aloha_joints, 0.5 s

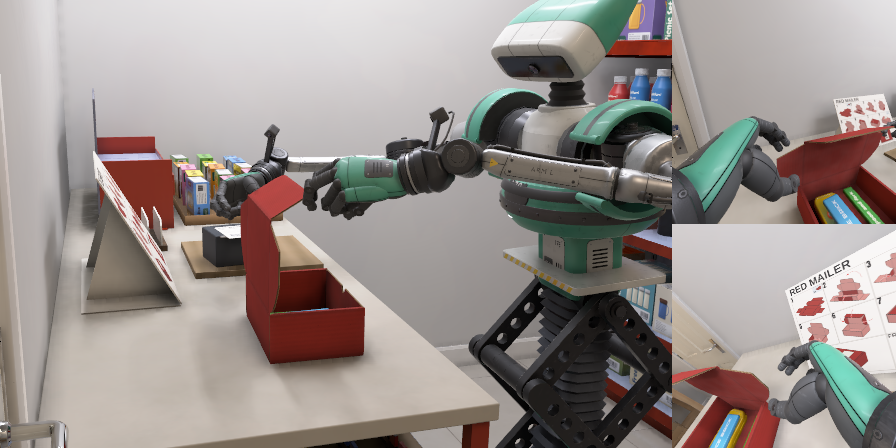R joints 54 61 -48 78 133 -45 8, 599 -254 1066, 0 92 -39, 100 0 0, 44, tips 15 17 125, 23 76 126, 7 77 126, -10 41 66, -22 40 59. L joints 83 81 -74 121 79 -25 54, 524 182 1154, 28 -67 -69, -93 -1 -37, 44, tips 15 -17 124, 24 -77 125, 6 -77 126, -10 -40 66, -21 -39 59. Torso joints 295. Base. Camera 818 1285 1379, -26 -94 -22, -97 26 1
[1.451, 1.417, -1.288, 2.106, 1.381, -0.440, 0.940, 0.46, 0.015, -0.017, 0.124, 0.024, -0.077, 0.125, 0.006, -0.077, 0.126, -0.010, -0.040, 0.066, -0.021, -0.039, 0.059, 0.942, 1.070, -0.831, 1.367, 2.322, -0.780, 0.131, 0.46, 0.015, 0.017, 0.125, 0.023, 0.076, 0.126, 0.007, 0.077, 0.126, -0.010, 0.041, 0.066, -0.022, 0.040, 0.059, 0.295, 0.000, 0.000, 0.000]

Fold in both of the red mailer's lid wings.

[1.109, 1.168, -1.071, 1.521, 2.368, -0.625, 0.132, 0.46, 0.015, -0.017, 0.124, 0.023, -0.077, 0.125, 0.006, -0.077, 0.125, -0.010, -0.040, 0.065, -0.021, -0.039, 0.058, 0.935, 1.088, -0.832, 1.405, 2.321, -0.760, 0.148, 0.46, 0.015, 0.017, 0.125, 0.023, 0.076, 0.126, 0.007, 0.077, 0.126, -0.010, 0.041, 0.066, -0.021, 0.039, 0.059, 0.294, 0.000, 0.000, 0.000]
